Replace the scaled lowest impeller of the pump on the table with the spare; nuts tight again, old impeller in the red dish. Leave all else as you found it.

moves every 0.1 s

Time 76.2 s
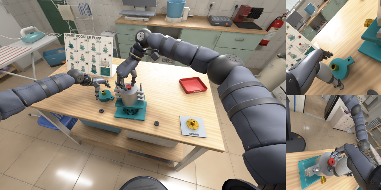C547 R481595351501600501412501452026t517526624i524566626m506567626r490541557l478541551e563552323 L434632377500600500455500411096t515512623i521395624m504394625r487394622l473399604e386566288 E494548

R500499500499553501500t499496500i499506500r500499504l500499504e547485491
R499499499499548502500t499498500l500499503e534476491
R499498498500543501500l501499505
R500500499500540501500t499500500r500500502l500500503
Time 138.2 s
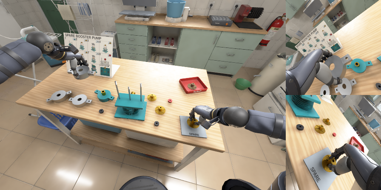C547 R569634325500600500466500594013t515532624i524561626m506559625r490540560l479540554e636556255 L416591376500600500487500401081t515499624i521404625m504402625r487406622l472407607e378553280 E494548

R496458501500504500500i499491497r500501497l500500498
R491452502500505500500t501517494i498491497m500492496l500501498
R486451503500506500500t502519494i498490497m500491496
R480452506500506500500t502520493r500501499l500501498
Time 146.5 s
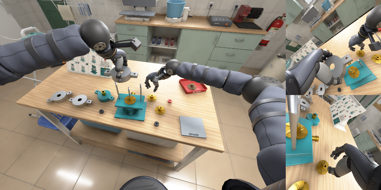C547 R513626376500600500426500568033t515523624i524571626m506570625r490540566l478539560e594566312 L478577352500600500487500401081t515499624i521404625m503402625r488406622l472407607e399542299 E494548

R503524499500491500500 L517509492e511500506
R500511500500495500500 L506506496e504500502
R499503499
hold
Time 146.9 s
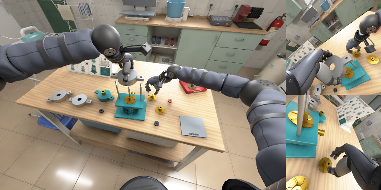C547 R514632376500600500421500561033t515523624i524571626m506570625r490540566l478539560e594568312 L483579350500600500487500401081t515499624i521404625m503402625r488406622l472407607e403541300 E494548

L500499500
hold
R500500500
hold
hold
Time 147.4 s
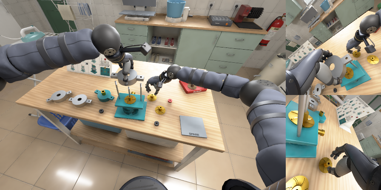C547 R514632376500600500421500561033t515523624i524571626m506570625r490540566l478539560e594568312 L483579350500600500487500401081t515499624i521404625m503402625r488406622l472407607e403541300 E494548

hold
L499499499
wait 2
R500504500 L500505499500499500500
R501509500 L500511499
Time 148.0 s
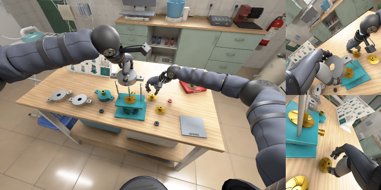C547 R514632376500600500421500561033t515523624i524571626m506570625r490540566l478539560e594568312 L483579350500600500487500401081t515499624i521404625m503402625r488406622l472407607e403541300 E494548

R501515500 L500512499
R500517500t500505500i500494500m500496500 L500510499
R500515499m500495500 L500508499
R500511500t500505500i500493500 L500506500
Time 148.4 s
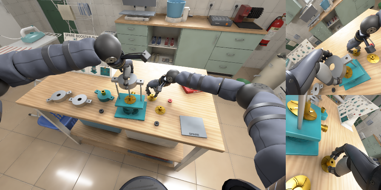C547 R515639376500600500421500561026t515526624i524567626m506567625r490540566l478539560e593572311 L483585350500600500487500401081t515499624i521404625m503402625r488406622l472407607e402544300 E494548

Rt500505500i500493499m500495500 L500504500
Rt500505500i500493500m500495500 L500504500
Rt500499500i500494500m500495500
Rt500499500i500499500m500495500 L500500499
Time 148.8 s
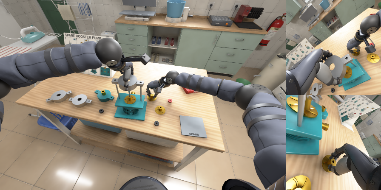C547 R515641376500600500421500561017t515529625i524560626m506561625r490540566l478539560e592572311 L483587350500600500487500401081t515499624i521404625m503402625r488406622l472407607e402545300 E494548

Ri500500499m500495500
Rm500495500
Rt501507498i499495499m500499499r500500499
Rt501514496i499492498m500497497r500500497l501501498
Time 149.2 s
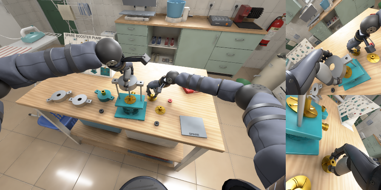C547 R515640376500600500421500561017t515527625i524559625m506558626r490540566l478539560e592572311 L483587350500600500487500401081t515499624i521404625m503402625r488406622l472407607e402545300 E494548

Rt502520494i498490497m500494496 L500500500
Rt501516496i499492498r500500497l501501497 L500507500
Rt501514496r500500497l501500497 L500515499
L500522499
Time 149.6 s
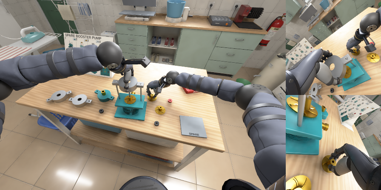C547 R515641376500600500421500561014t515530624i524559626m507559625r490540563l479540557e592572311 L483589350500600500487500401081t515499624i521404625m503402625r488406622l472407607e402547301 E494548

Ri498492497m499494498r500500497l500500498 L500526500
Rr500500497l500500498 L500528500e499512500
L500528499
Rt502514496r500501497l500501498 L500527499
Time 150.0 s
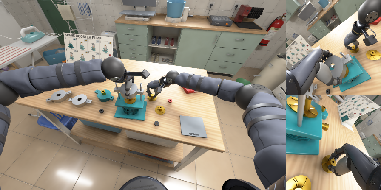C547 R515640376500600500421500561014t514529624i524558626m506558625r490540559l479540554e592572311 L483602350500600500487500401081t515499624i521404625m503402625r488406622l472407607e402553301 E494548

L500527499
L500524500
Rr500501498l500501498 L500520499
L500515499
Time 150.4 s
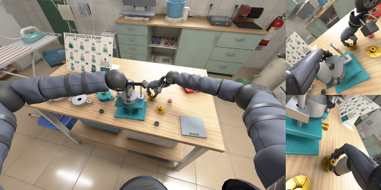C547 R515640376500600500421500561014t514529624i524558626m506558625r490541557l478541553e592572311 L483612350500600500487500401081t515499624i521404625m503402625r488406622l472407607e402559300 E494548

L500510500t500476499i499517502m501507500r500504500
Rr500502499 L500505500500499500500t500492500i500506501m500503500r500501500
Lt500501500i500499500m500499500r500499500l500499500
Lt500502500i500498500m500498500r501497500
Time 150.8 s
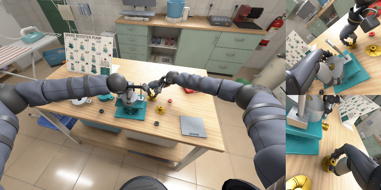C547 R515640376500600500421500561014t514529624i524558626m506558625r490543556l478541551e592572312 L483616350500600500488500401084t515501624i521403625m503401625r487406621l472406607e402561300 E494548

Lt500503500i500497500m500496500r501496500l500498499
Lt500503500i500496500m500495500r500495500l500496498
Lt500512499i500493499m500494500r500490500l500489494
Lt500510499r500492500l500491495
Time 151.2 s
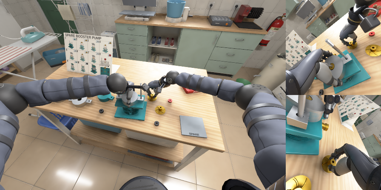C547 R515640376500600500421500561014t514529624i524558626m506558625r490543556l478541551e592572312 L483616350500600500488500401095t515506624i521397625m503396625r488399622l472401605e402561300 E494548

Lt500506499r500494500
Lm501500500
L500494499
L500486499e500488501
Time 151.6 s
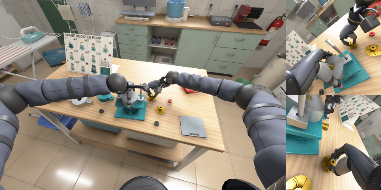C547 R515640376500600500421500561014t514529624i524558626m506558625r490543556l478541551e592572311 L483615350500600500488500401096t515512623i521396625m504394625r488393622l472395602e402561300 E494548

L500472500l500500501
L500461500
L500456500
L500457500
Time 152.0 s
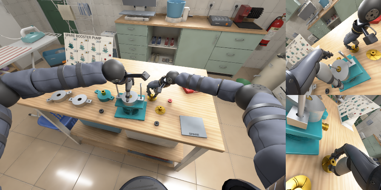C547 R515640376500600500421500561014t514529624i524558626m506558625r490543556l478541551e592573312 L483603350500600500488500401096t515512623i521396625m504394625r488393622l472395602e402552301 E494548

R500494500 L496467501500499500500
R500486500500502500500 L489479502500498500500
R497472500500508500500 L475490505500496500500e485491490
R493459499500514500500i498491497 L461498508500494500500
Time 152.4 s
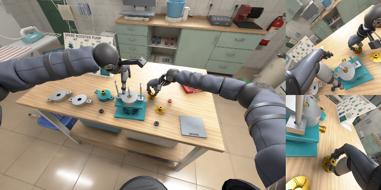C547 R514635376500600500424500565014t514529624i524558626m506558625r490543556l478541551e593569311 L477590351500600500492500400096t515512623i521396625m504394625r488393622l472396602e398547298 E494548

R487451498500518500500t503517495i498490496m500494497e498474506 L451504509500493500500
R482449497500519500500t503519495i498489496m500493497e491473509 L448508510500493500500
R478450495500520500500t503520494i498488496m500492496 L447511511500492500500
R476451493500521500500 L448512511500492500500
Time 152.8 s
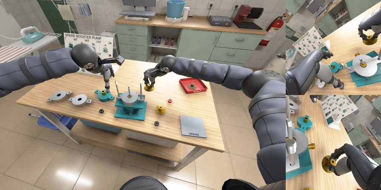C547 R507613375499600500445500584014t515530624i524558626m507558625r490543556l478541551e591559315 L455593356501600500503500400096t515512623i521396625m504394625r488393622l472396602e386549289 E494548

R474453490500521500500m499492496 L449513511500492500500
R472455486500521500500i498488495e471475512 L449514511500492500500
R471457481499520499500e467471511 L449514510500492500500
R471458477499520499500 L448515510500492501500
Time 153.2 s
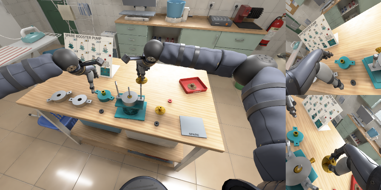C547 R497596370499600501470499596013t515530624i524558626m506558625r490543556l478541551e580548319 L436599360501600500513500401096t515512623i521396625m504394625r488393622l472396602e378553280 E494548

R472462472500520500500 L449516511500493501500e488505484
R474465469500520500500 L450516511501493500500e490502486
R478473469499518500500 L450517510501492500500
R483483472499515500500 L450517510500492500500
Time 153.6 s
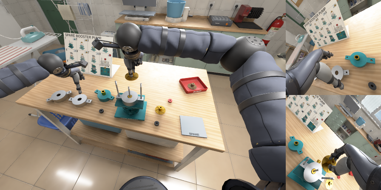C547 R485579357499600501503499600013t515530624i524558625m506558625r490543556l478541551e565538321 L411606366501600500526500403096t515512623i521396625m504394625r488393622l472396602e373555274 E494548

R489498480499510500500 L450518510500492500500
R495512490500505500500 L451518511500492501500
R499520497 L452520511500492501500
R501520500 L453520511501492500500
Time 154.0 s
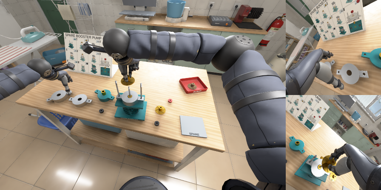C547 R481582351499600501513499599013t515530624i524558625m506558625r490543556l478541551e560539322 L389615371501600499537499407096t515512623i521396625m504394625r488393622l472396602e372558272 E494548

R501513500499500499500 L452521511501492500500e503507504
R500505499 L452522510500492501500e506506508
L455523509500493501500e507507509
Re501497499 L459525508501493501500
